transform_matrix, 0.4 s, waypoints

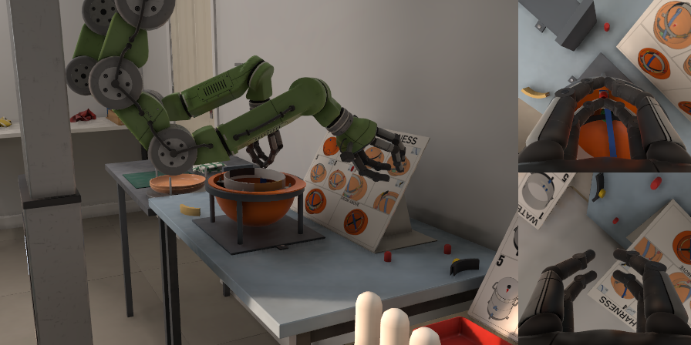R 586 -327 1034, 74 -19 -64, -32 75 -59, 25, tips 18 -20 147, 18 20 147, -18 20 147, -18 -20 146. L 469 82 987, 16 14 -98, 65 -76 0, 0, tips 19 5 146, 18 -6 146, -18 -6 146, -18 5 146. Base. Camera -187 -1293 1293, 41 89 -22, 91 -42 -2
right matrix: -0.592 -0.317 0.741 0.586 -0.638 0.746 -0.191 -0.327 -0.492 -0.586 -0.644 1.034; gripper: 0.025; thumb: 0.018 -0.020 0.147; index: 0.018 0.020 0.147; middle: -0.018 0.020 0.147; ring: -0.018 -0.020 0.146
left matrix: 0.740 0.653 0.160 0.469 0.639 -0.757 0.136 0.082 0.210 0.002 -0.978 0.987; gripper: 0.000; thumb: 0.019 0.005 0.146; index: 0.018 -0.006 0.146; middle: -0.018 -0.006 0.146; ring: -0.018 0.005 0.146
base: 0.000 0.000 0.000

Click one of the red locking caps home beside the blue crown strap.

right matrix: -0.592 -0.318 0.741 0.587 -0.639 0.745 -0.191 -0.326 -0.491 -0.586 -0.644 1.033; thumb: 0.019 -0.020 0.146; index: 0.018 0.021 0.147; middle: -0.018 0.021 0.147; ring: -0.018 -0.021 0.146
left matrix: 0.742 0.651 0.162 0.468 0.636 -0.759 0.140 0.084 0.214 -0.001 -0.977 0.975; gripper: 0.001; thumb: 0.019 0.003 0.145; index: 0.018 -0.003 0.144; middle: -0.018 -0.002 0.144; ring: -0.018 0.001 0.144
base: 0.000 -0.001 0.000
